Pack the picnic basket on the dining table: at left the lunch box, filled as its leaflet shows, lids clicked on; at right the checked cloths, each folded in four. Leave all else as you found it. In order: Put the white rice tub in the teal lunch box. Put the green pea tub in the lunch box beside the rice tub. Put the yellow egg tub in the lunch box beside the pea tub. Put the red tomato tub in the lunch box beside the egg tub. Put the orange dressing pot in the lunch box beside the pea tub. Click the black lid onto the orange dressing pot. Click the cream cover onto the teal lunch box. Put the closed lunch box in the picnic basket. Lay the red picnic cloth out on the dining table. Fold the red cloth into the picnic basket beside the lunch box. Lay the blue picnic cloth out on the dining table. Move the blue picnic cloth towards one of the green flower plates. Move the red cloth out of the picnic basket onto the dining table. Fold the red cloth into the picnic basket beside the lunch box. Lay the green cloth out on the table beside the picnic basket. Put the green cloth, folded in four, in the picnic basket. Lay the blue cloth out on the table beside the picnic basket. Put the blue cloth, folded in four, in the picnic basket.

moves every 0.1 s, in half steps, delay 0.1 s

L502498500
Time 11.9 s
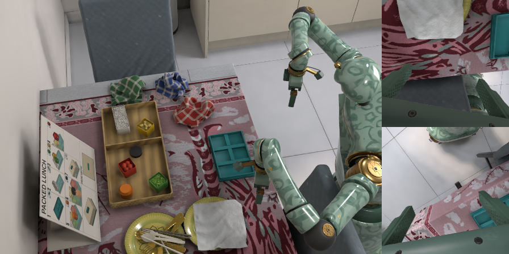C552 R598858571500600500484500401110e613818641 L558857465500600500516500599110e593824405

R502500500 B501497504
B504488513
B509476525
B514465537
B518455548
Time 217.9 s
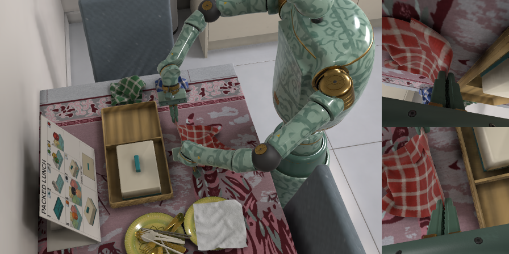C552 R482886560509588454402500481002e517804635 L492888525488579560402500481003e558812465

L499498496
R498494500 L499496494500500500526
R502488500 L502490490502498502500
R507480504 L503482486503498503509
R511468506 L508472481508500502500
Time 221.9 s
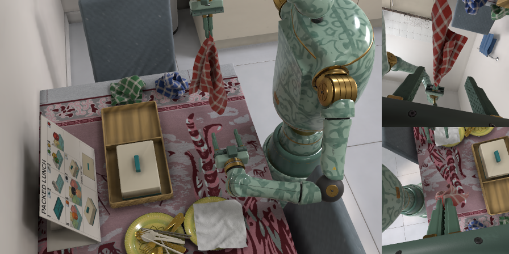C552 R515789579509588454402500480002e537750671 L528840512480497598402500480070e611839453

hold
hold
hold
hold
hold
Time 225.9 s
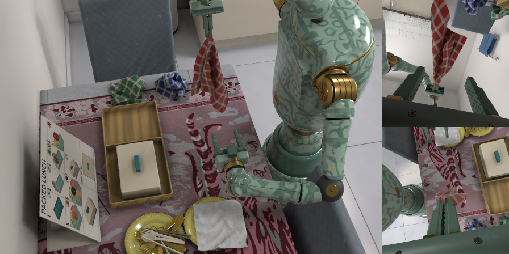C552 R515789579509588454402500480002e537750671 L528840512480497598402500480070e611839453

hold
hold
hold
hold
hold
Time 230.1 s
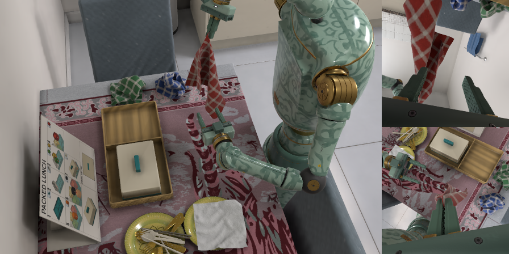C552 R515789579470588464424500564002e546738670 L513841539466499594406500466061e601851468

R500500500500528500500 L484502529498494500500
R502500500500526500500 L484502525
R502500500502524500500 L487500524500496500500
R502498502500520500500 L488500518500496500500
R500498500500516500500 L493500515500496500500
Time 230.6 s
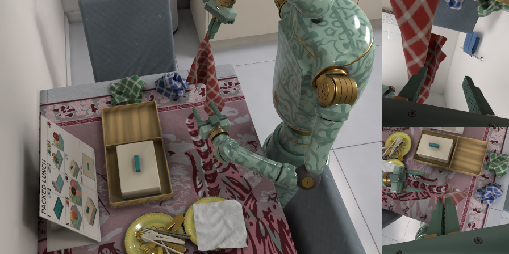C552 R515789579462588472440500580002e547734666 L508842545462499592408500462061e598853473

R500500500500510500500 L493500513
R502500500500508500500 L496500509
hold
hold
hold
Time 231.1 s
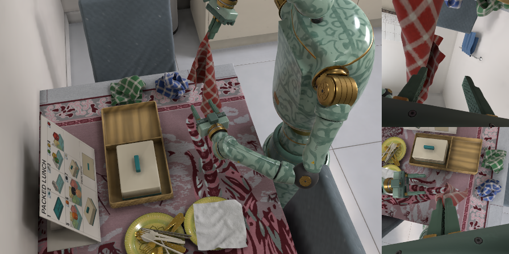C552 R515789579461588474445500584002e548733664 L508842547461499592408500461061e597853474

hold
L500500500
hold
hold
hold
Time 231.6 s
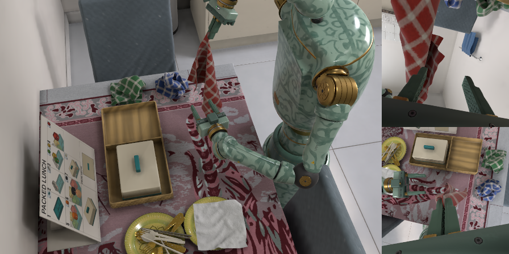C552 R515789579461588474445500584002e548733664 L507842547461499592408500461061e597853474

hold
hold
hold
hold
hold
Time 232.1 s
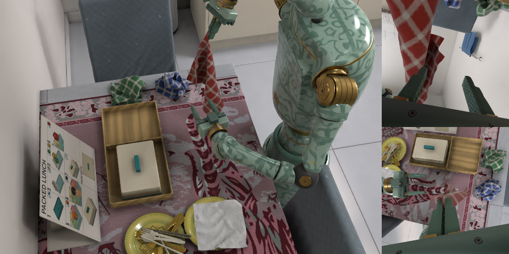C552 R515789579461588474445500584002e548733664 L507842547461499592408500461061e597853474

hold
hold
hold
hold
hold
hold
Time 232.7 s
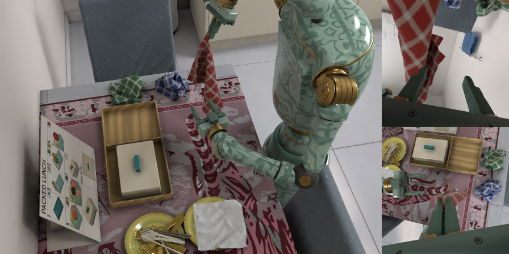C552 R515789579461588474445500584002e548733664 L507842547461499592408500461061e597853474

hold
hold
hold
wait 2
L498500512498504500490
L492500527498508500482
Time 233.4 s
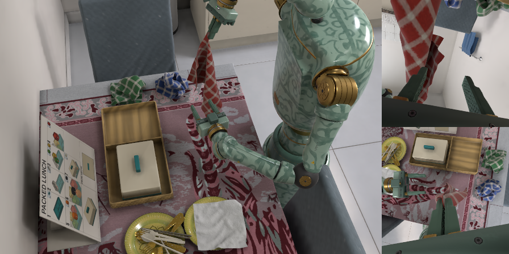C552 R515789579461588474445500584002e548733664 L507842548462500592408500462051e596853474

L487500542500514500500
L485502552500516498497
L486502556500516498500
L487502552498514500500
L490502545498508500500
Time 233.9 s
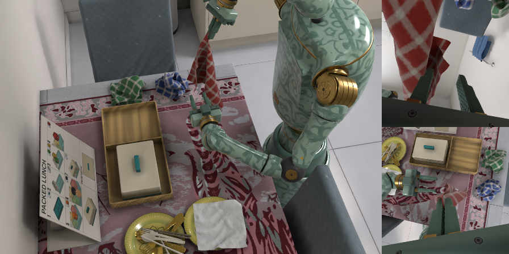C552 R515789579461588474445500584002e548733664 L504842561475500597403500475040e585852482

L491502541500504500500
L492502537
L493500535500500500497
L496500528498500500497
L498500520e496504518
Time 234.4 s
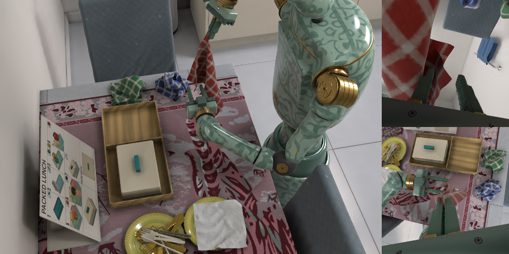C552 R515789579461588474445500584002e548733664 L502843571477500597403500477037e580852488

L498500510e499504512
hold
L502498500
hold
hold
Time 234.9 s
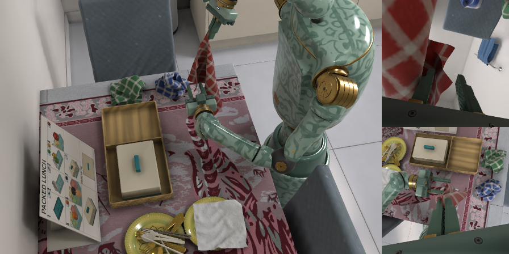C552 R515789579461588474445500584002e548733664 L502843573477501597403500477037e580853489

hold
hold
hold
hold
hold
L500498500500500500463
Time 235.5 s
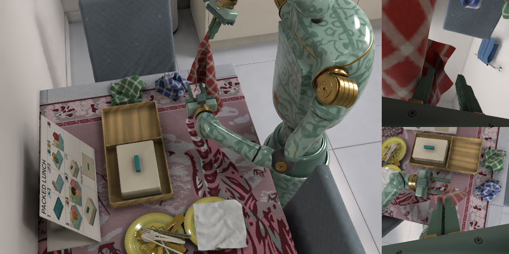C552 R515789579461588474445500584002e548733664 L502843573477501597403500477036e580853489

hold
hold
hold
hold
L502500500
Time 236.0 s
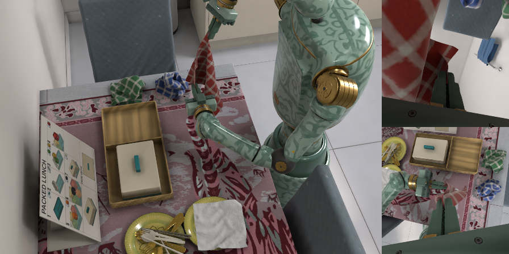C552 R515789579461588474445500584002e548733664 L501843573477501597403500477002e580852489

hold
hold
hold
hold
hold
hold
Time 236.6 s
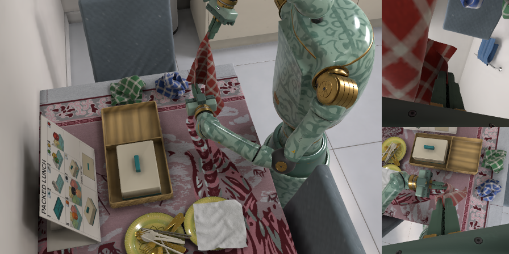C552 R515789579461588474445500584002e548733664 L502843573477501597403500477002e580853489

hold
hold
hold
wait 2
R502500500500498500500 L503498497498500500500
R502502500500494500500 L506496491494500499500
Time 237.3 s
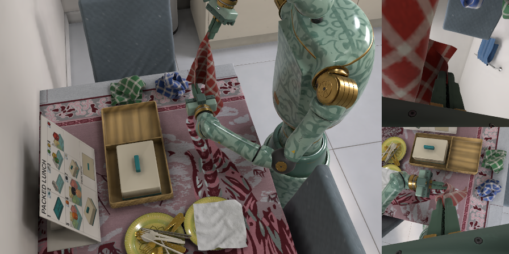C552 R515789579461588474445500583002e548733665 L502843573477501597403500477002e580852489

R504506501500490500500 L510494484490500498500
R504508501500486500500 L512492480486500497500
R506510501500482500500 L518490475482500496500
R508512502500478500500 L521488470478502495500
R508514502500474500500 L522486464475502495500
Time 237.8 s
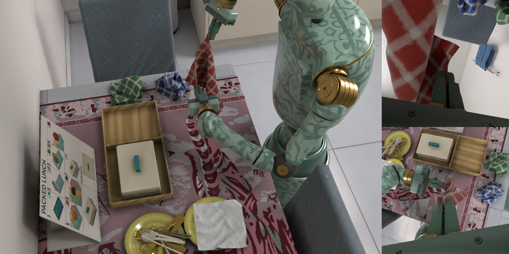C552 R516792579464588469435500576002e546737668 L505841567477513596403500477002e580848478

R508516502500472500500 L525486458473502492500
R510516502500470500500 L528484457471502492500
R510516502500470500500 L528484457471504494500
R510518502500470500500e494520517 L528482457471504494500
R510520502500470500500e495520515 L529482459471502492500
